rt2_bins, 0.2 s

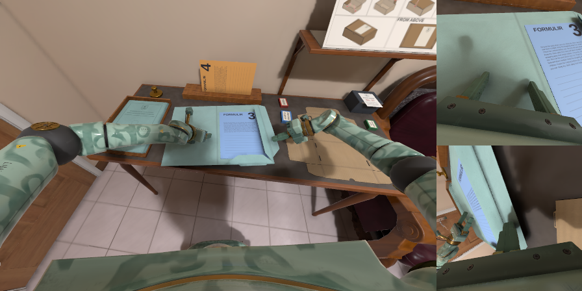R 558 -292 38, 17 73 -66, -14 -65 -75, 0. L 610 55 42, 62 -31 -73, -45 -90 0, 79. Base. Head -3 54. Camera 149 -4 573, 58 -3 -81, -5 -100 0

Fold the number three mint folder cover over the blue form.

0 128 128 128 128 128 128 255 122 131 128 128 128 128 71 128 128 128 128 128
